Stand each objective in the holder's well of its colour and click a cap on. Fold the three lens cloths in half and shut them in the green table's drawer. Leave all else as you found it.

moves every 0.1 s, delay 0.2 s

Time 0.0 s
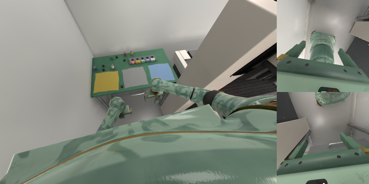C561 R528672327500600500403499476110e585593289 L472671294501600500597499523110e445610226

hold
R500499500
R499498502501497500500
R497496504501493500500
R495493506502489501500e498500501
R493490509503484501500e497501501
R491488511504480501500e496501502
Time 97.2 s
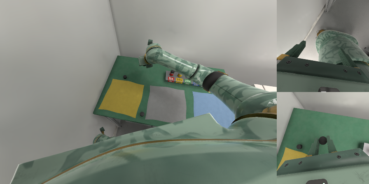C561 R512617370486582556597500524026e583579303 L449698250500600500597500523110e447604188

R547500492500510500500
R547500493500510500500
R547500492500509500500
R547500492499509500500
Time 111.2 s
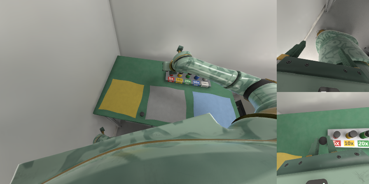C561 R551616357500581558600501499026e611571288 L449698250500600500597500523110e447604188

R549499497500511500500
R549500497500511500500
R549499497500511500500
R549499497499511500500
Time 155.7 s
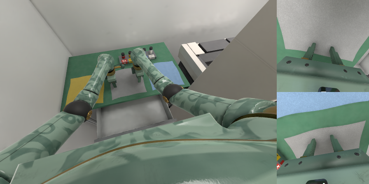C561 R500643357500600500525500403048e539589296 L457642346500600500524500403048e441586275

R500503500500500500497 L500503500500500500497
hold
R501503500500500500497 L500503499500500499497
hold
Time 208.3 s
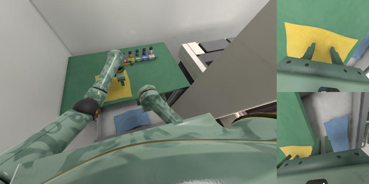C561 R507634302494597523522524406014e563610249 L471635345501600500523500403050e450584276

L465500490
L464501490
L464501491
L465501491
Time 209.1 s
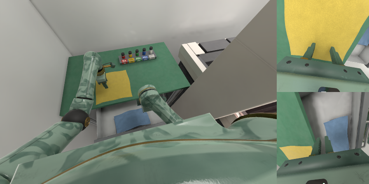C561 R507634302494597523522524406014e563610249 L443633339501600500523500403050e437592267

L481500494500499500500
L488500496
L495500498500500500500
hold
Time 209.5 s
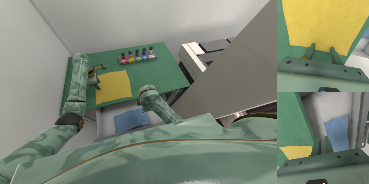C561 R507634302494597523522524406014e563610249 L431633336501600500524500403050e431594265

hold
hold
R500500501
R498501505
R495503512499501499500
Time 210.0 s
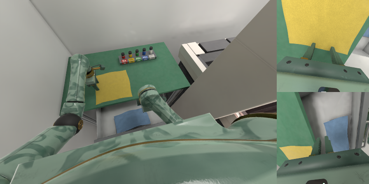C561 R507634302494597523522524406014e563610249 L430633335501600500524500403050e430594264

R491506521499502498500
R487507530499502497500
R484506537498502497500
R480504541497502498500
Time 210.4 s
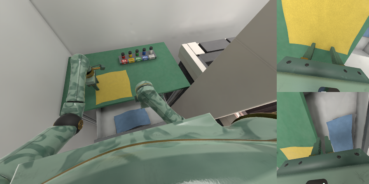C561 R504636308497597522521522405014e559610253 L430633335501600500524500403050e430594264

R477502543496501499500e467487537
R474498544495501499500e464482537
R472494542495501500500e463478538
R470491537495500500500e465475537
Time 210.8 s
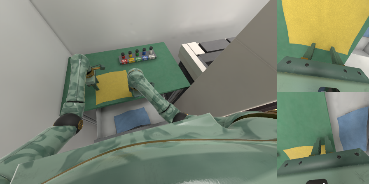C561 R495638326501599517520516403014e548607268 L430633335501600500524500403050e430594264

R470488531494499500500e467472533 L500499500
R471486525494498501500e470470529
R473485519495498501500e474471524
R476486513496498501500e478474518
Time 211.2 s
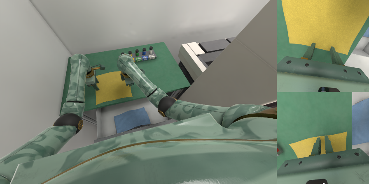C562 R483634341502600507520507402014e533596283 L430633336501600500524500403050e430594264

R480487508496498501500e482478514
R486490504497498501500e487484509
R491493502
hold
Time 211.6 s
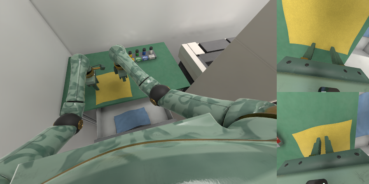C561 R474629346501600501523500403014e523585292 L430633336501600500524500403050e430594264

hold
hold
R500502500500500500536 L500501500
R500504500e504500504 L500502500
R501507501e507500505 L501504500
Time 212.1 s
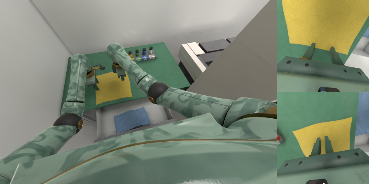C561 R473628346500600500524500403014e521582293 L430633336501600500524500403050e430594264

R501510501e507500505 L501506501
R501513501 L501507501
R500515501 L501508501
R500515501 L501509501500500501500
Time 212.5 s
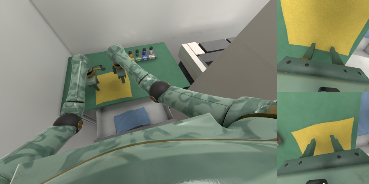C561 R473631347500600500524500403050e523582295 L430635336501600500524500403050e430594264

R501515501 L501509501
R501514501 L501507501
R501512501500500501500 L501506501
R500508500 L501505501
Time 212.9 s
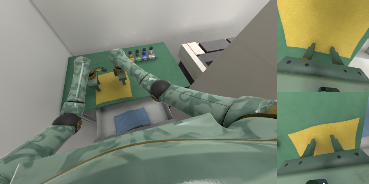C561 R473637347500600500524500403050e524582296 L431639337500600500524500403050e429594265

R500504500
hold
hold
L500500499
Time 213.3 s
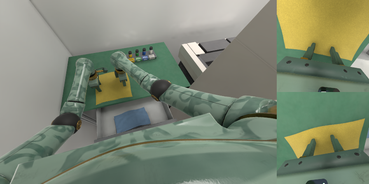C561 R473641347500600500524500403050e524582296 L431641337500600500524500403050e429594265

hold
R500500499
R500501499 L500501500
R500502500 L500502500
R500503500 L500503500
R500503500 L501503500
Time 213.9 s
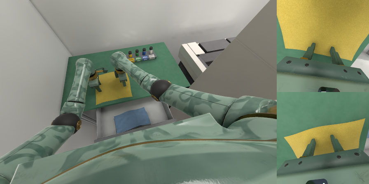C561 R473642347500600500524500403050e524582296 L431641337500600500524500403050e428594265

R500503500 L501503499
R500504500
hold
hold
